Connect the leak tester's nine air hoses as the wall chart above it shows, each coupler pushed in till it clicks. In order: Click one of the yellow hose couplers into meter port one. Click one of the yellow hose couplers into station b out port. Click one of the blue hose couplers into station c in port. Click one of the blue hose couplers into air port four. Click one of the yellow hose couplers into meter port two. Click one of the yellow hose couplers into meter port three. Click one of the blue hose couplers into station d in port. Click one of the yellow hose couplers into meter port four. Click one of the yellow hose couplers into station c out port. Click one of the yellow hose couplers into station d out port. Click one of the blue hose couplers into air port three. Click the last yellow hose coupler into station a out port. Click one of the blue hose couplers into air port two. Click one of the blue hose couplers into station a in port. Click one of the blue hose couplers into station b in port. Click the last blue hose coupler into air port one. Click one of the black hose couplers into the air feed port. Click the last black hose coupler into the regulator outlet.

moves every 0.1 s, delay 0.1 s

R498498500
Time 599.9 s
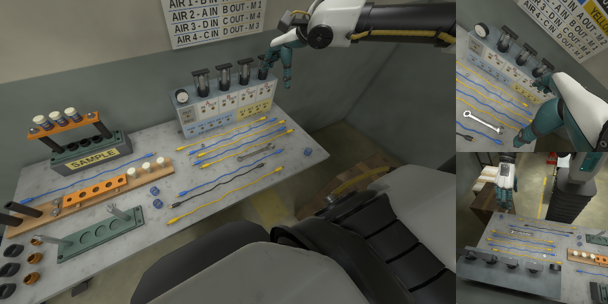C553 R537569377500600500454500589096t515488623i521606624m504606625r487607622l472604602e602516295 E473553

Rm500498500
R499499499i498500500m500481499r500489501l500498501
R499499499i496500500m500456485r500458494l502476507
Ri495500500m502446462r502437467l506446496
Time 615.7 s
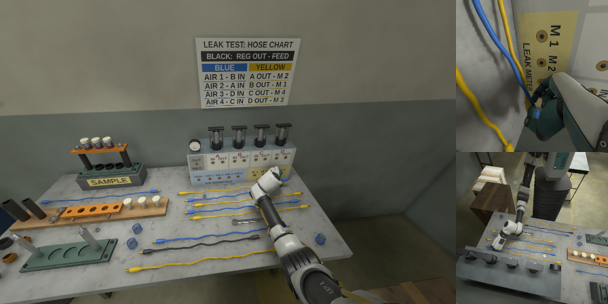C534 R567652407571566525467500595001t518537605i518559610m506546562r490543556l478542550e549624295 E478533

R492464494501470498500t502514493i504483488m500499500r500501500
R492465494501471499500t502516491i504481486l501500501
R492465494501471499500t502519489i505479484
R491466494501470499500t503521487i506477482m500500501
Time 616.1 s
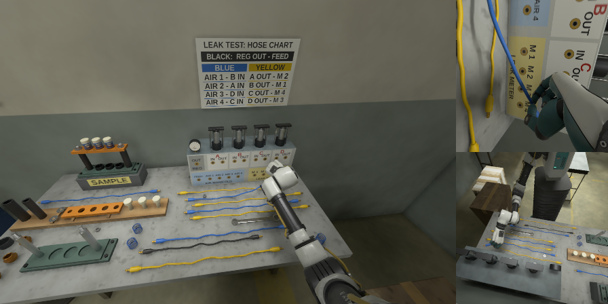C534 R563638406557564552433500574000t518539604i519555608m506545562r490544555l478542550e563625289 E478533

R488474491501470500500t503522486i506476480
R484483488501471500500t503522485
R479495485501471500500i506475479
R475504483501471500500
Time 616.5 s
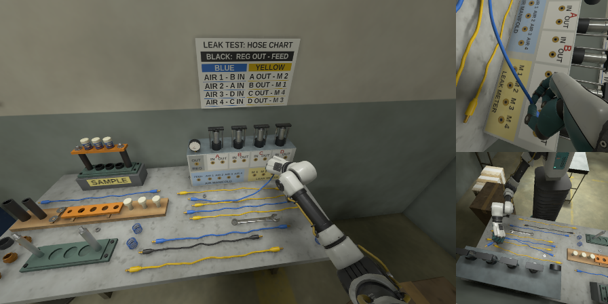C534 R557630403532562572409501541000t518540604i519555608m506545562r490544555l478543550e581617287 E478533

R473509481501471500500
R472510482501471500500l500499501
R475512487501474501500
R479517494500478501500
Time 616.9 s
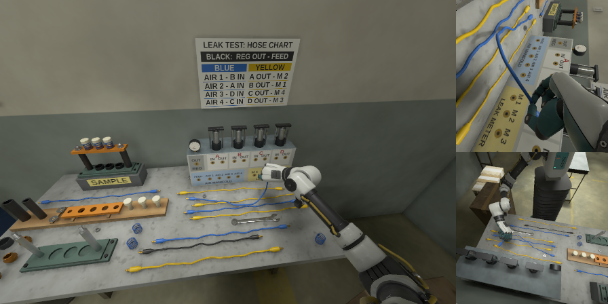C534 R545633397502560580400501502000t518540604i519555609m506545562r490544555l478542551e591611284 E478533

R485523507500485501500
R490528517500492500500t503520487i506476481
R494530521500497500500t502518489i505477483
R496527519t502519488i505477482
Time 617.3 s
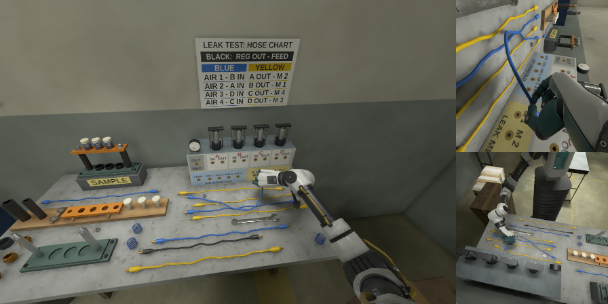C534 R539644400487560579401500484000t519540604i518555609m506545562r490544555l478542551e584614289 E478533

R497520517t503521486i506475480
R497513514t503522485i506474478
R498505512
R499502508t503521486i506475480
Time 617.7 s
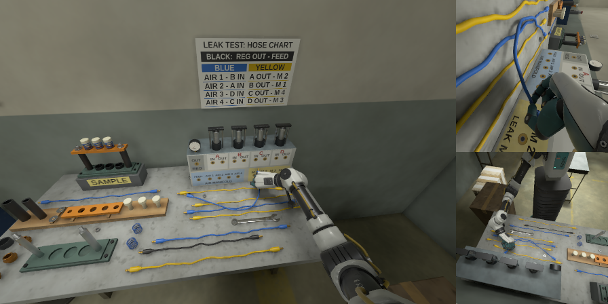C534 R538652407487560579401500484000t519540604i519555609m506545562r490544555l478542551e574616295 E478533

R499499503t502517490i505478484m500501499l500501499
Rt501513493i504482488m500501498r499501498
Rt500510496i503485491r499500499
Rm500499500
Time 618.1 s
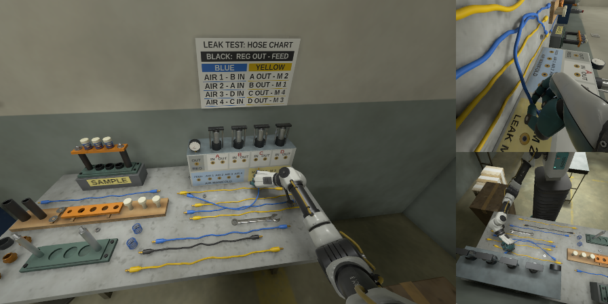C534 R538652408487560579401500484000t518539604i518555610m506546561r490544555l478543550e572616297 E478533

R500498499i503485490r500500501
R500498498t501511495m500500501r500500501
R500497495m500500501l501499501
R501495490
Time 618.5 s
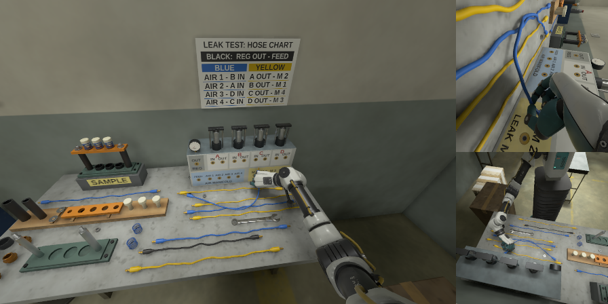C534 R538652408487560579401500484000t519539605i519555610m506545562r490544555l478543550e572616297 E478533

R502493484
R502492480499501500500
R503492478499503500500
R506493478498509500500
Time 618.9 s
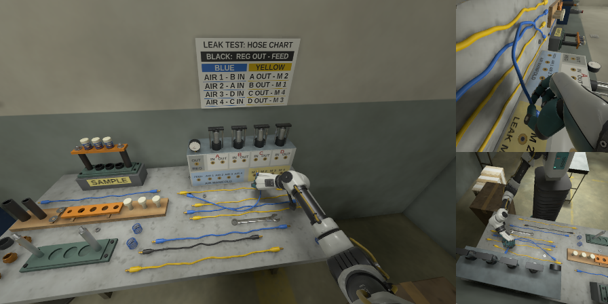C534 R539650402488560579401500485000t519539605i519555610m506545562r490544556l478542551e577617292 E478533

R510494478496516500500
R512494479495523500500
R513494481494526501500t501512493i503484488
R514494481494527501500t501515492i504481486
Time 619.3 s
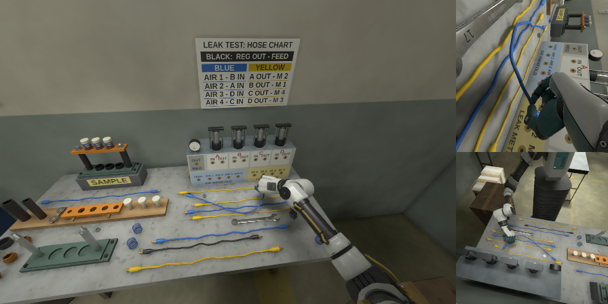C534 R544649394507565576400500509000t519539605i519555610m506545562r490544556l478542551e584618282 E478533

R515494482494528501500t502517490i505479484
R515495482494529502500t502519488i505478482
R515496482495529503500t503522485i506476479
R515497482495528503500t503524483i507474477
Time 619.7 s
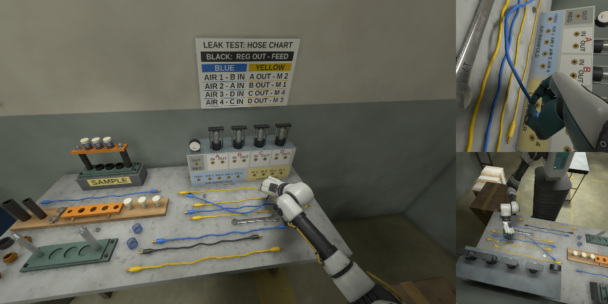C534 R551647386532572562411500546000t518539605i519555610m506545562r490544556l478542551e584623274 E478533

R516498482495528503500
R516499482495528504500
R516500482495529505500
R516500481496529505500
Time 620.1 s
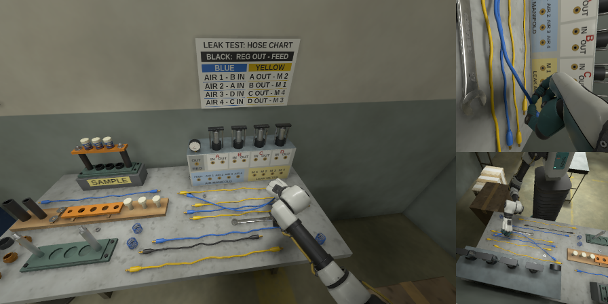C534 R559647379548577542435499576000t518540605i518555610m506545562r490544556l478542551e580626270 E478533

R516499481496529505500
R515501481496528505500
R515503482497528506500
R514509483498527506500
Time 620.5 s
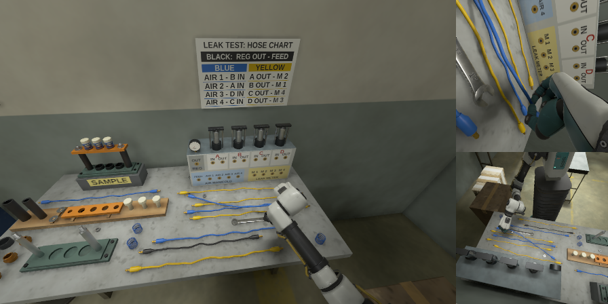C534 R566648370553583518469499595000t518540605i518555610m506545562r490544556l478542551e577628269 E478533

R513515485499523504500
R510521488499517503500
R506527492499509502500t503521486i506476481
R502527496t502517489i505479484m500501499r500500498l500501499
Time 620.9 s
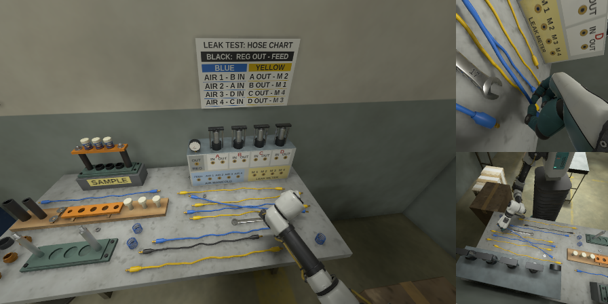C534 R571655364550586501498500600000t518540605i518555610m506545562r490544556l478542551e574630267 E478533

R500522498500501500500t502513492i504483488
R499514499t501511494i503485490r500500499
R499507500
R499503500m500499501r500500501
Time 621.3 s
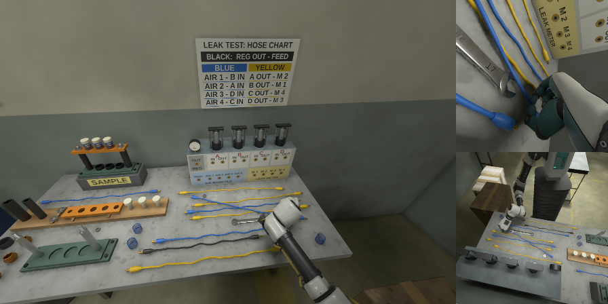C534 R571663364550587500500500600000t518539605i519555610m506546561r490544554l478543550e571632264 E478533

Rl501499501
Rt501513493i503484489
Rt502516491i504481486
Rt502518489i504479484
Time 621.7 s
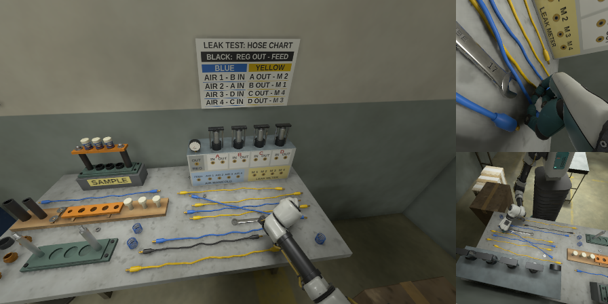C534 R571664364550587501499500600000t518539605i519555610m506545562r490544555l478542551e571632264 E478533

Rt503520487i506477482
hold
Rt502516490i504482485m500500502r500499501l500500501
Rt500502498i501497494m500497504r500498504l501498503
Rt499489502i499512498m500499509r500499506l501498505
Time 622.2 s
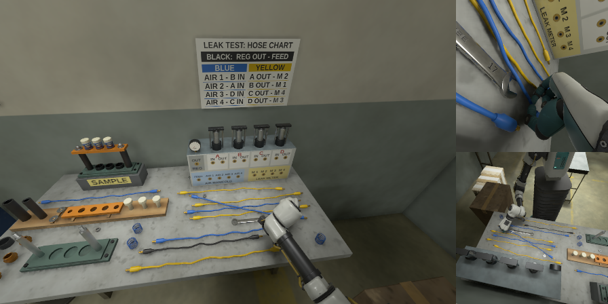C534 R571664364550587501499500600000t518539605i519555610m506545563r490543556l478542551e571632264 E478533

Rt499486501i498515499m500500509r500498506l501498507
Rt499484502i498515500m500501507r500499503
Rt499492500i499506500r500500502l500500504
Rr500500502
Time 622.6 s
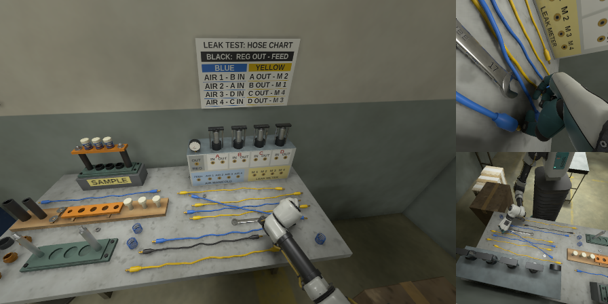C534 R571664364550587500499500600016t517526606i517569608m506544573r490541563l479539558e571632264 E478533

Rt500501500r500500502
Rt500501500r500500502
Rr500500502
Rr500499501
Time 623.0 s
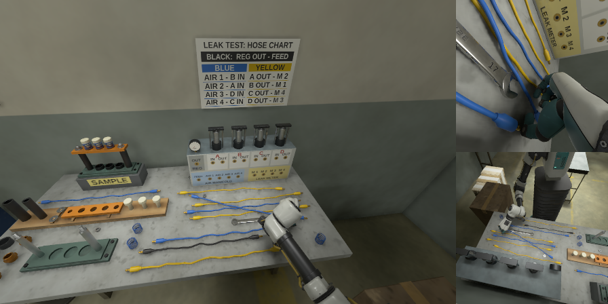C534 R571664364550587500499500600019t517524606i517571607m506544574r490541566l478539560e571632264 E478533

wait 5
R498499500
hold
hold
hold
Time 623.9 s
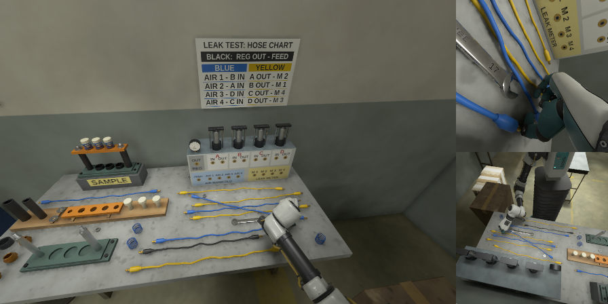C534 R571664364550587500499500600018t517524606i517571607m506544574r490540566l478539560e571632264 E478533

R499494500
R499488500
R499478501
R498469503
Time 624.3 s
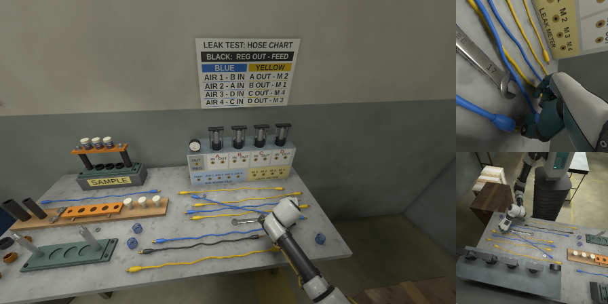C534 R571663364550587500499500600018t517524606i517571607m506544574r490540566l478539560e571632264 E478533

R496460509500501499500
R494456514
R491459522500502498500
R489467529499502498500
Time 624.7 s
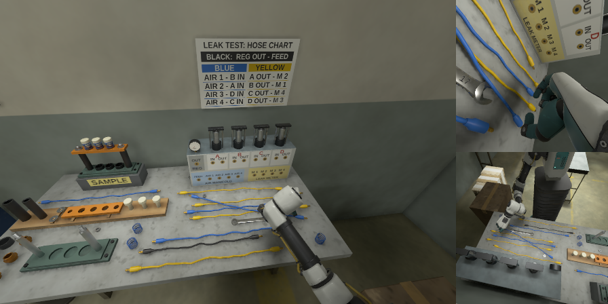C534 R570648367551586500500500600018t517524606i517571607m506544574r490540566l478539560e571630272 E478533

R485480537499502498500
R483489545500502498500
R482498548501502498500
R483503547501502498500
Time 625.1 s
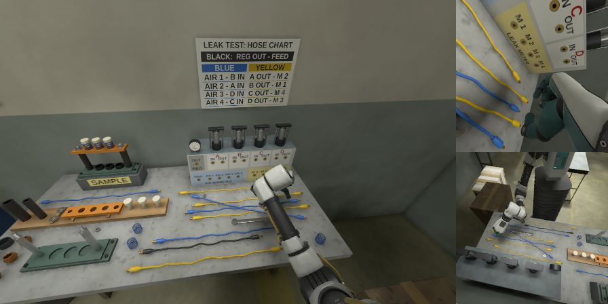C534 R565639382553585498503501600018t517524606i517571608m506544574r490540566l478539560e556628288 E478533

R485512541501502498500
R488519533
R492521521501501499500
R495517511
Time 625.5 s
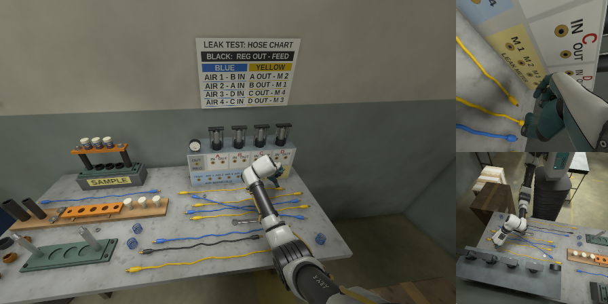C534 R559644398554584496506501600018t517524606i517571608m506544574r490540566l478539560e543621300 E478533

R498509504
hold
hold
hold
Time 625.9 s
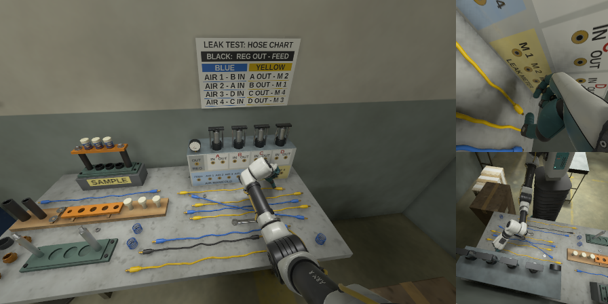C534 R558649402555584496507500600018t517524606i517571608m506544574r490540566l478539560e540620302 E478533

hold
hold
R500498498
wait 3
R503502500500500497500
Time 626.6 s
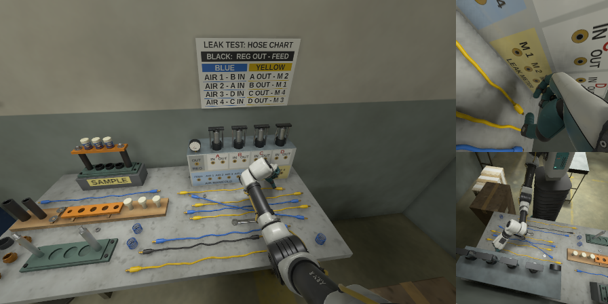C534 R558649402555584497506500600018t517524606i517571608m506544574r490540566l478539560e540620302 E478533

R507508501499499494500
R511515502499499490500
R515518502499499487500
R516521502500499486500
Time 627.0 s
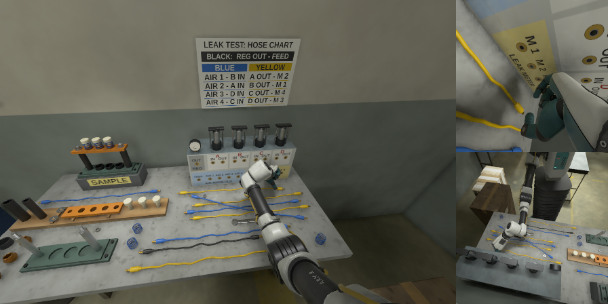C534 R561652403561579496506500600018t517524606i517571608m506544574r490540566l478539560e540620302 E478533

R515521502500499487500
R512520501500499491500
R509516500500499495500
R505511499
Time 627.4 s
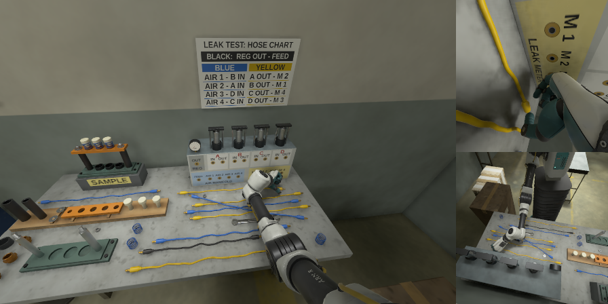C534 R567661404573568496505500600018t517524606i517571608m506544574r490540566l478539560e539619303 E478533

R502506498
R500502498
hold
R500501499
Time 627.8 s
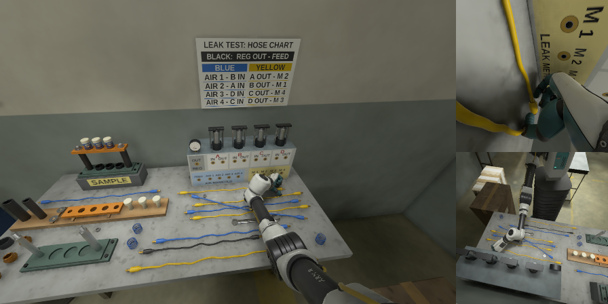C534 R569664404575567497504500600019t516524606i517571608m506544574r490540566l478539560e540619303 E478533

Rt501500501
Rt502505500i501495500
R500501498t501505500
hold
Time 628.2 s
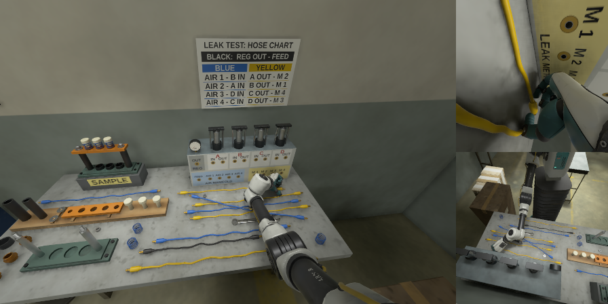C534 R569664405574567497504500600018t516524606i517570608m506544574r490540566l478539560e540619304 E478533

Ri500495500
hold
Rt501499500i501495500
Rt501498500i501495500
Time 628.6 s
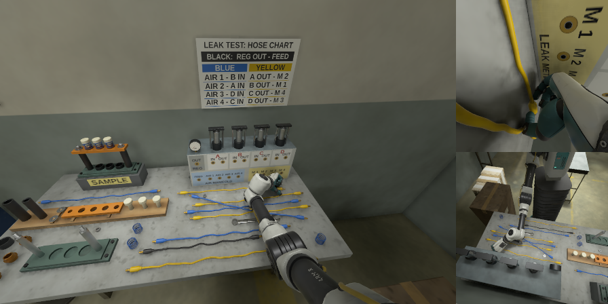C534 R569664405574567497504500600013t516527607i517566608m506544574r490540566l478539560e540619304 E478533

Ri501495500
Ri501495500
Rt501499500i501494500
hold
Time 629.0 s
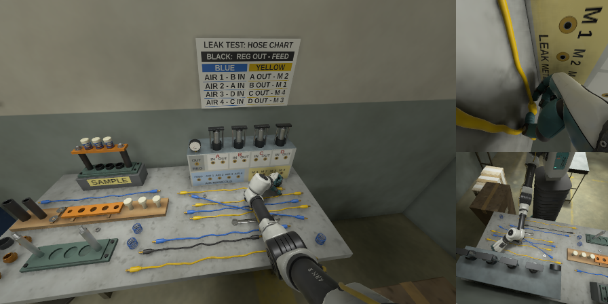C534 R569664405574567498504499600013t516525606i518563608m506544574r490540566l478539560e540619304 E478533

Ri501494499
Ri501494499
Ri501494499
Ri501494500
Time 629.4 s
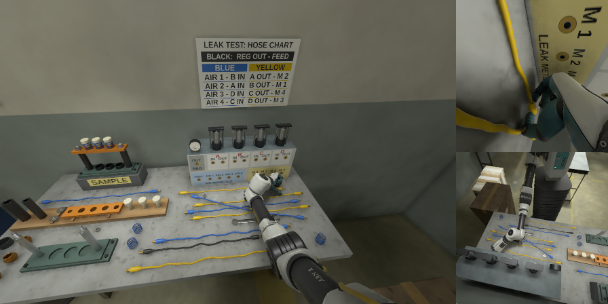C534 R569664405574567498504499600012t516525606i518559608m506544574r490540566l478539560e540619304 E478533

hold
Ri501494499
Ri500494499
hold
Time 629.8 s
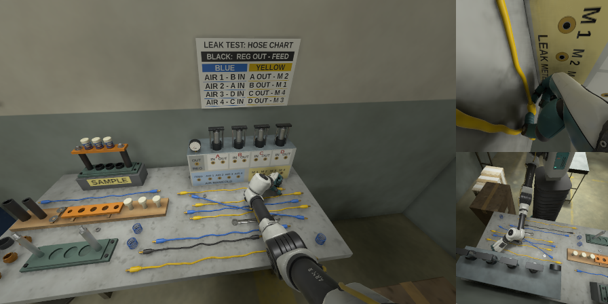C534 R569664405574567498504499600010t517525606i519556609m506544574r490540566l478539560e540619304 E478533

Ri500497499
Rt501510497i502490494m500500499r500500499l501500499
Rt502521492i504482487m500500497r500500497l501500497
Rt504528486i506477480
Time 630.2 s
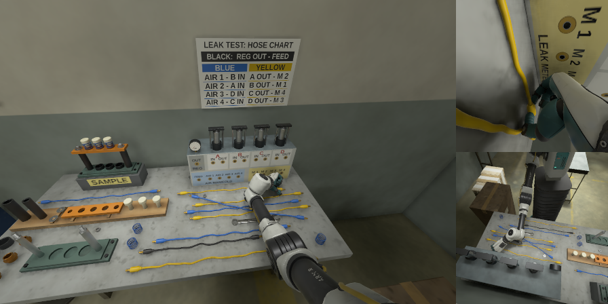C534 R569664405574567497504499600008t517526606i519553608m506544574r490540566l479539560e540619304 E478533

Rt504527485i505475479m500500497r500500497l501500497
Rt504526483i506474477m500500497r500500497l501500497
Rm500500497
Rm500500497r500500497l500500498
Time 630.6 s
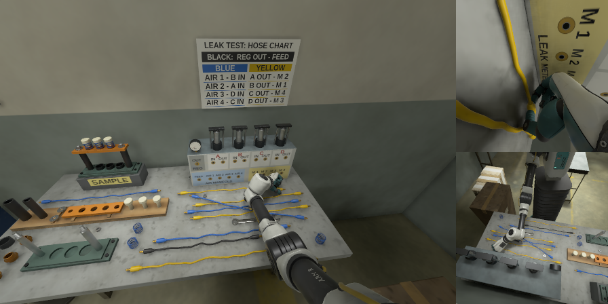C534 R569663405575567497504499600005t516530608i519556610m506544570r490540562l479539556e540619304 E478533

hold
Rm500500497r500501497l500500498
hold
R501501499m500500497l500501498
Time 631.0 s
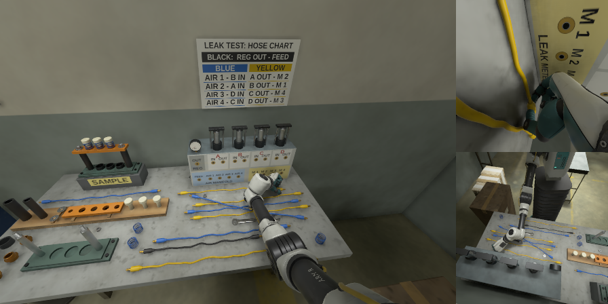C534 R569663405574567498504499600004t516531608i519556610m506544566r490540558l479539553e540619304 E478533

R501497499
R501490499500499500500m500501498r499501499l500501499
R500481498500496500500
R497473496500489500500t502519485i506474479m500501499r500501499l500501499
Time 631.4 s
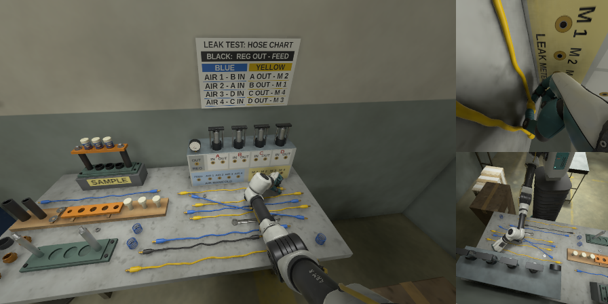C534 R569662404574567498503500600004t518531609i519557610m506544563r490541557l478540552e540619302 E478533

R494471495500482499500t500515488i505477483m500501498r500501498
R493471494500476499500t499511491i504481487l500501498
R493472495500473500500i504482488m500500499r500501499l500501499
R493471495500472500500m500500501r500502500
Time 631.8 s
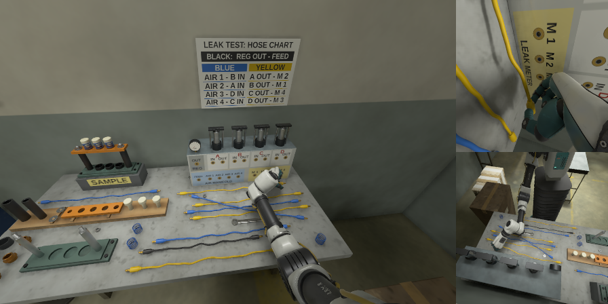C534 R567651404573566518476500597005t519531609i518556610m506546561r490542555l478542550e547625295 E478533

R492471496500471500500t499513489i505479485l500500501
R492472495500471500500t499516488i505477483
R492472495500472500500t499519486i506475481
R490476494500472500500t500521484i507474478
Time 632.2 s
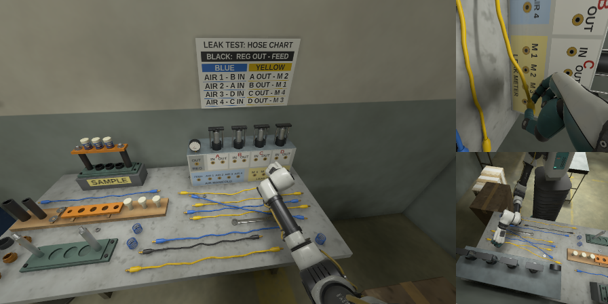C534 R563640403560566545440500580005t519531609i518556610m506546562r490544555l478542551e561626288 E478533

R488480493500471500500t500523482i507472475l501500500
R483488490500470500500
R478495488500471501500
R476500486500471501500
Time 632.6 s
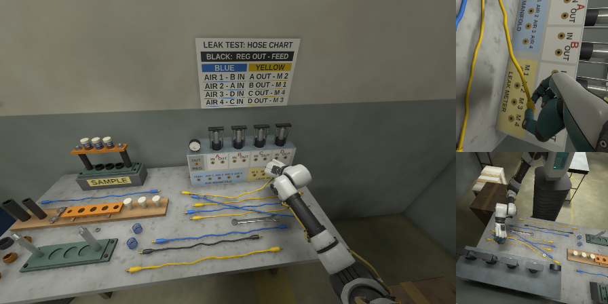C534 R556634401538565565413501550005t519531609i518557610m506546562r490544555l478542551e577621285 E478533

R476501487500471501500
R476502487500472500500
R476503488500472500500
R479507493499475500500
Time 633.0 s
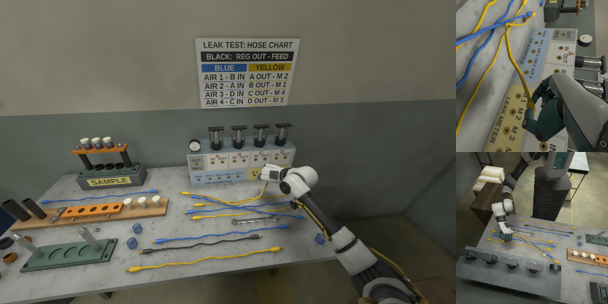C534 R545635396510565576401501513005t519532609i518557610m506546562r490544555l478542551e587615284 E478533

R482512500499479501500
R487519510499486501500
R491525518500493501500t499521483i507472476
R494528521t498519485i506474479
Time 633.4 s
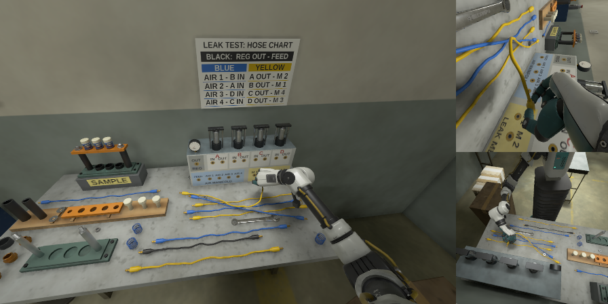C534 R538641397491565575401500488005t519532609i518557610m506546562r490544555l478542551e585614288 E478533

R496528519t497514488i505477483
R497521517t498517487i506476481
R498513514t499519485i506474478
R498505510t500521483i506472475
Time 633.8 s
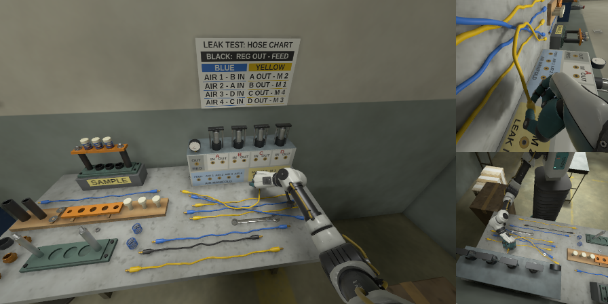C534 R537652405490565575401500486005t517532609i518557611m506546562r490544555l478542551e573617294 E478533

R499501506
Rt500517487i506475480m500500499l500500499
R499498500t500512491i504478484r499501498l500501499
Rt500507493i503481487r499500499
